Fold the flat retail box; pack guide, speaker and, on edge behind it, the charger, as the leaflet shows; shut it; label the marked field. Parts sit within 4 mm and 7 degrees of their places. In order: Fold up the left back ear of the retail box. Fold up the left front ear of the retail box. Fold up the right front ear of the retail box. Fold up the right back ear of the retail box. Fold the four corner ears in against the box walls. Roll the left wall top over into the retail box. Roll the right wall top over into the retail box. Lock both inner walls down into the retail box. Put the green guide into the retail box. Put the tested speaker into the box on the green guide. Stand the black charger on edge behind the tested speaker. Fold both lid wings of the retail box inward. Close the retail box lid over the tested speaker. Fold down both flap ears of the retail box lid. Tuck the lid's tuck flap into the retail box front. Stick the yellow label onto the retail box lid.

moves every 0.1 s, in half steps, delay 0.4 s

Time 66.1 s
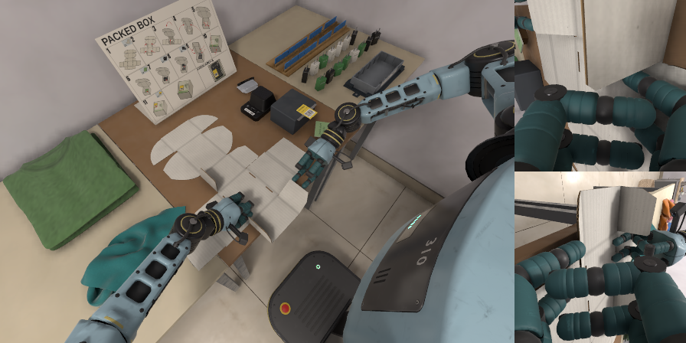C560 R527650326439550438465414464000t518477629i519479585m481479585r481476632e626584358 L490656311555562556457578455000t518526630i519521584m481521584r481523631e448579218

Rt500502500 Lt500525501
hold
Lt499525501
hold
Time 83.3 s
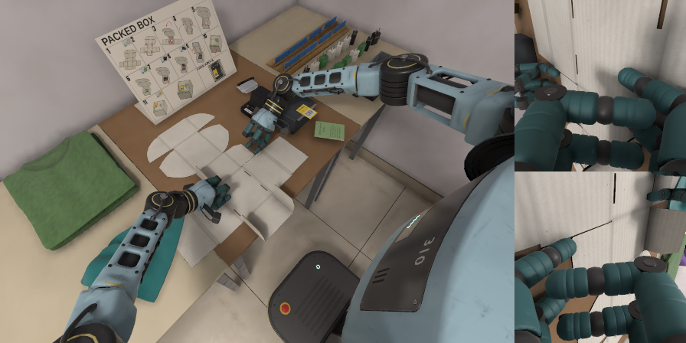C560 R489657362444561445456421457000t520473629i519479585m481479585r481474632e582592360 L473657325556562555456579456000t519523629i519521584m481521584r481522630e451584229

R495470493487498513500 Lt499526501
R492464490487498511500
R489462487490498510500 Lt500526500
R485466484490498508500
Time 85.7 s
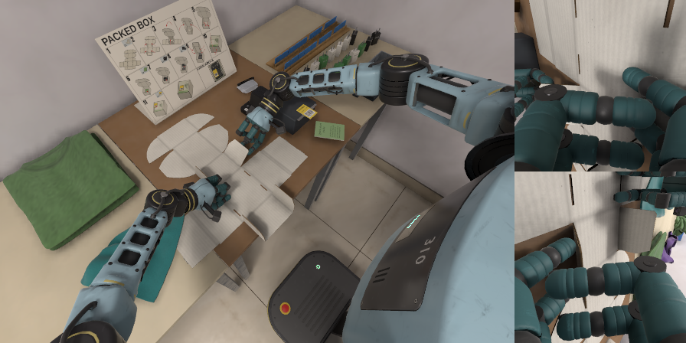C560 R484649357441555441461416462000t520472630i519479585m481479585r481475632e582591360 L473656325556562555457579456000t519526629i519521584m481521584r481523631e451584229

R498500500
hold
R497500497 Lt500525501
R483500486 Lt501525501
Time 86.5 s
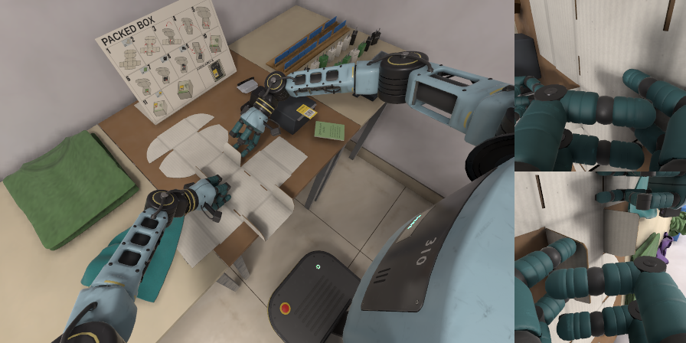C560 R479645352440554441462416462000t520472630i519479585m481479585r481474632e580590360 L473656325556562555457579456000t518526629i519521584m481521584r481523631e451584229

R475538476 Lt500525501
R485538484 Lt498525501
R492534490 Lt497525501
R497524495 Lt496524501
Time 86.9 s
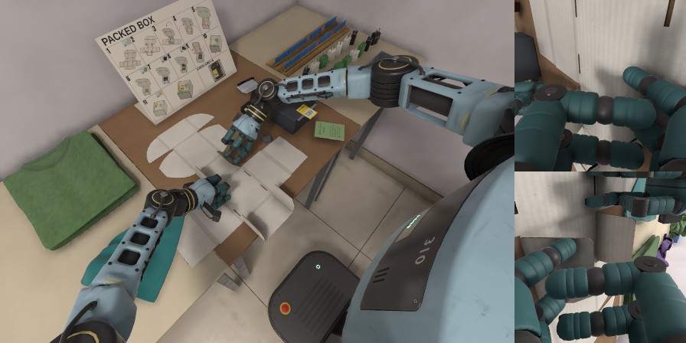C560 R473648346440554441462416462000t520472630i519479585m481479585r481475632e574592357 L473656325556562555457579456000t520526629i519521584m481521584r481523631e451584229

R498518498
hold
Lt500524501
Lt502524501
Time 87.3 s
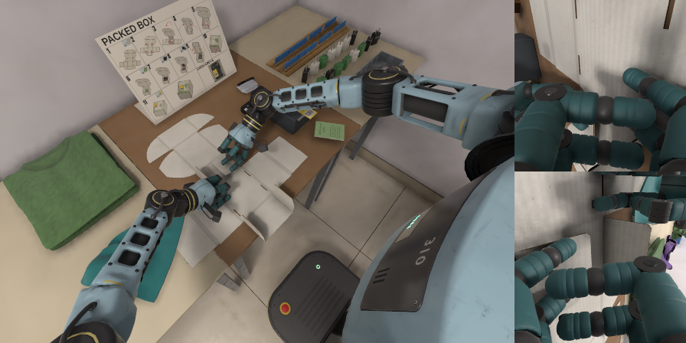C560 R471654344440554441462416462000t520473630i519479585m481479585r481476632e571595354 L473656325556562555457579456000t518526629i519521584m481521584r481523631e451584229

Lt504524501
Lt504524501
Lt504524501
R500502500 Lt502524501
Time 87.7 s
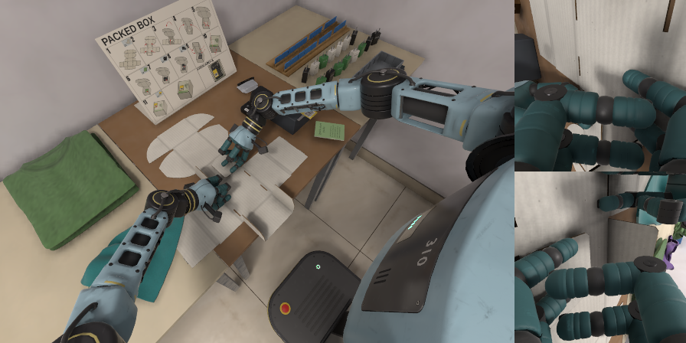C560 R471655344440554441462416462000t520474629i519479585m481479585r481476632e570596354 L473656325556562555457579456000t517526629i519521584m481521584r481523631e451584229

Lt500524501
L505516495t497524501
Lt495524501
Lt495524501
Lt496524501
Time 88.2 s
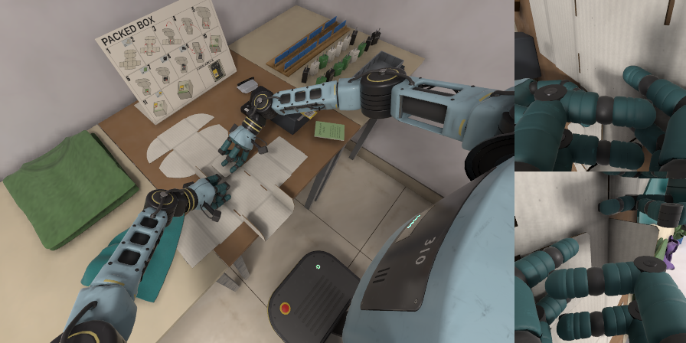C560 R471655344440554441461416462000t520475629i519479585m481479585r481477631e570596354 L473656325556562555456579456000t520526629i519521584m481521584r481523631e451584229

Lt498524501
Lt500524501
Lt503524501
Lt505524501
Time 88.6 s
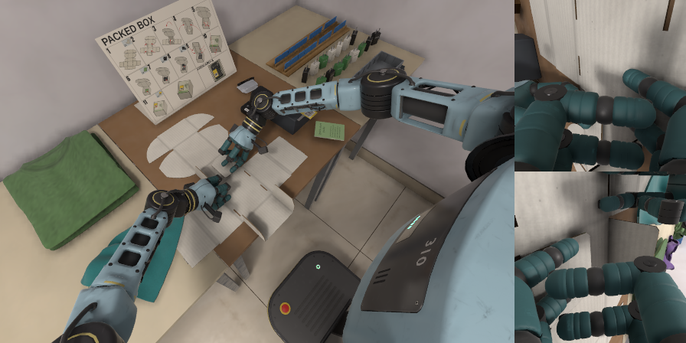C560 R471655344440554441462416462000t520475629i519479585m481479585r481477632e570596354 L474656325556562555457579456000t517526629i519521584m481521584r481523631e451584229

Lt506524501
R500498500
R500474500502500498500 Lt502524501
R502446502 L508508494t499524501
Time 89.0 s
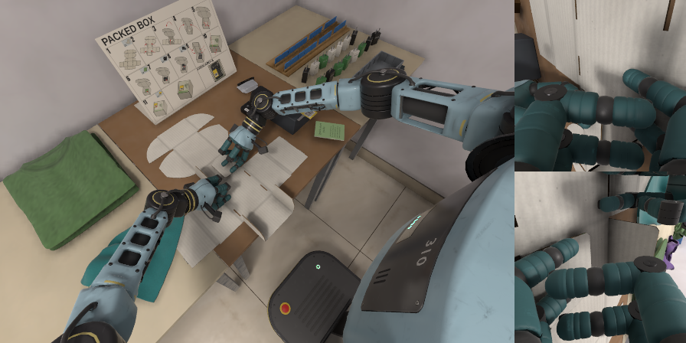C560 R471655344440554441461416462000t520475629i519479585m481479585r481477631e570596354 L473656325556562555457579456000t519526629i519521584m481521584r481523631e451584229

R508418508503500497500 L515470489t495524501
R516408512503500497500 L522430482t493523501
R521424515505500495500 L527412473t493519500
R525448518505498495500 L531414464t497498501
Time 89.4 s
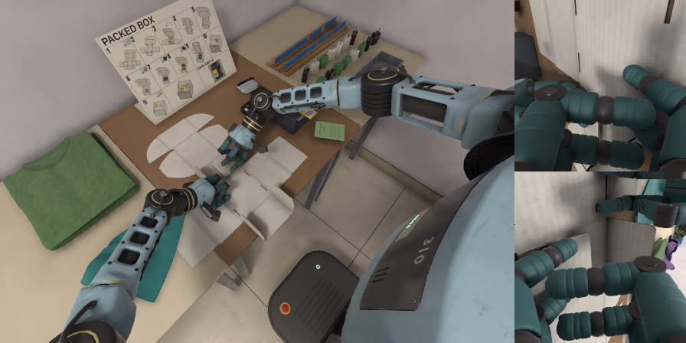C560 R471652344441555442461417461000t520473630i519479585m481479585r481476632e572593356 L473656325556562555456579456000t521527629i519521584m481521584r481523631e451584229

R526466520505498495500 L532428458t503486501
R524474522505500495500 L530438460t505483501
R517484516 L521458472t504488500
hold
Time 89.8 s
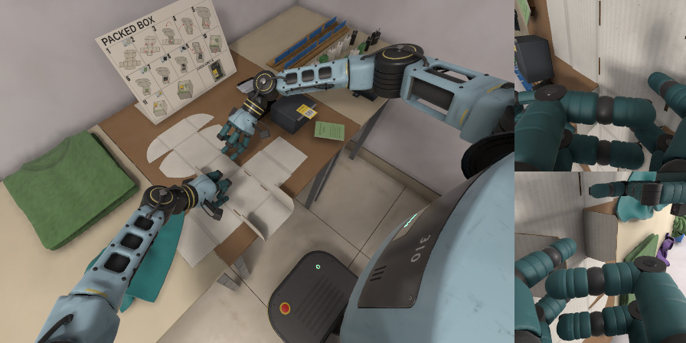C560 R473639346442558443459419459000t520473630i519479585m481479585r481476632e577586360 L476645323555562556456578456011t514549630i519521584m481521584r481523631e448577225

L505494495
hold
hold
R505500495511498488500t499502501i500511523m500511523r500499499e497502497 L508500490489502512500t500494499i500489523m500489523r500502500e500464516
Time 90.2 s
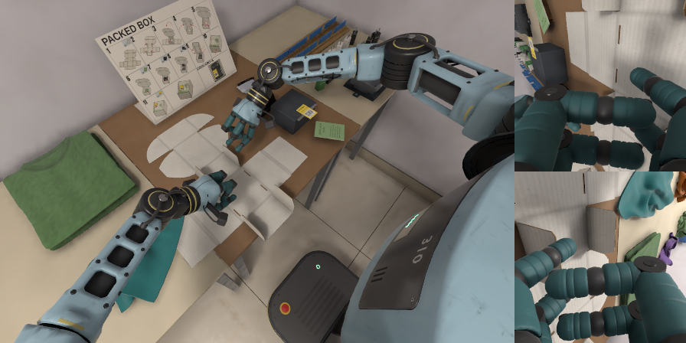C560 R477635350443561445456421457000t520473630i519479585m481479585r481476632e580582362 L480636317555562556456579456000t518532632i519521584m481521584r481523631e447569217

R510502494522498476500i500544546m500544546e479454501 L513502480479500522500i500456546m500456546e504430530
R510504492531500470500t499502501i500542541m500542541 L516502473469500530500t500496500i500460540m500460540e511406543
R512504494534500467500i500536524m500536524 L515502471466500533500i500463525m500463525e516410547
R512504492534500467500i500520508m500520508 L515504471466500533500e522420550
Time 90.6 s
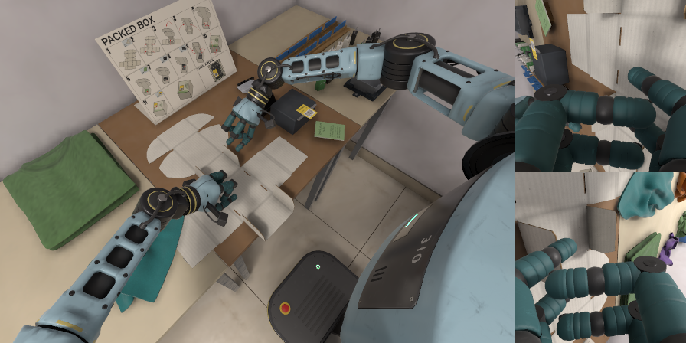C560 R477635350445563446455422456000t519473630i519480589m481480589r481476632e580582362 L481636316555563555455578456000t518529631i519521589m481521589r481524631e447568217

R512504492534500467500 L515506471466500533500i500490504m500490504e524432548
R512504494534500467500 L517506471466500533500e530436556
R510504494534500467500 L517504471466500533500
R510504492532500466500 L516504473468500534500i500499500m500499500
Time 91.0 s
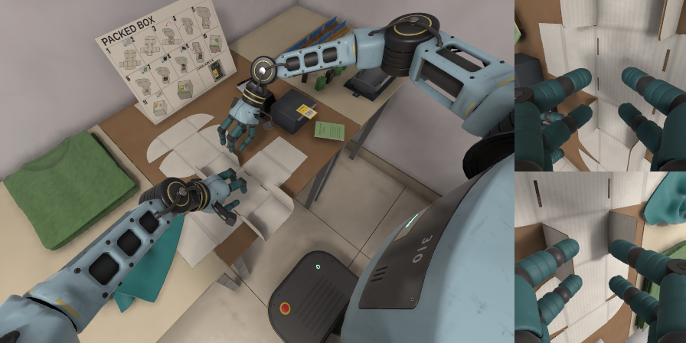C560 R479637349459581459443442442029t519475631i519521630m481521630r481475631e575570362 L483637311541581541442558443030t518525631i519479630m481479630r481525631e449552224

R510504492534500467500 L516504473468500534500
R510506492534500467500 L516506473465500535500
R510506492532500468500 L516506473468500532500
R508504494521500478500 L512504482479500522500
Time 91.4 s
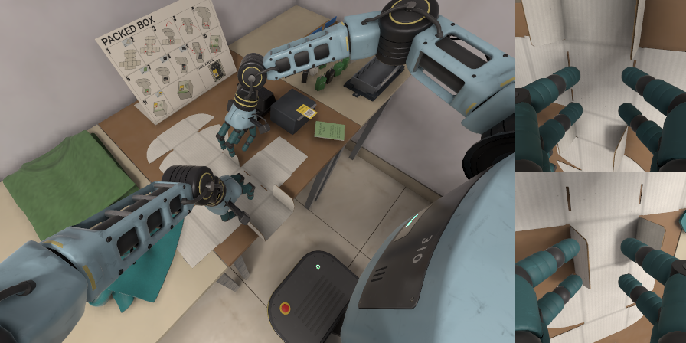C560 R481638348477594477433467433034t519475631i519525631m481525631r481475631e567562359 L485638306524594523433533433034t518525631i519475631m481475631r481525631e455540234

L507502489489500512500
hold
hold
hold
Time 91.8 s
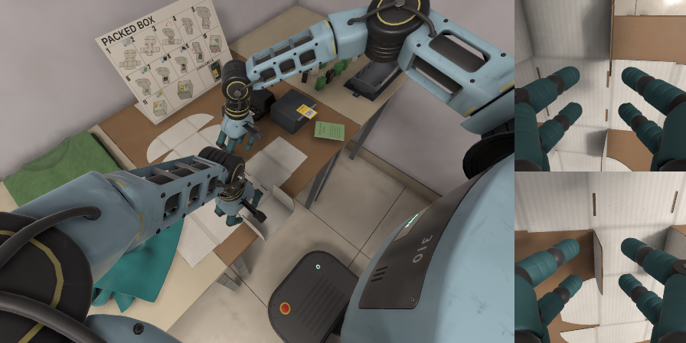C560 R482639348495600495430492429034t519475631i519525631m481525631r481475631e558558353 L487639301505600506429508430034t518525631i519475631m481475631r481525631e465532245

R501522496 L502522498
R501544496500498500500 L503544497
R503554497 L502554498
R502548498 L502548498
R502530498 L502530498500498500500
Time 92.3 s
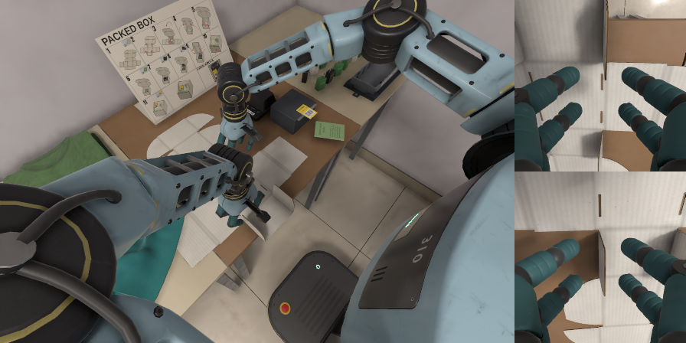C560 R482639348496600496430494429034t519475631i519525631m481525631r481475631e557558352 L487639301503600504429505429034t518525631i519475631m481475631r481525631e466532247

hold
hold
hold
hold
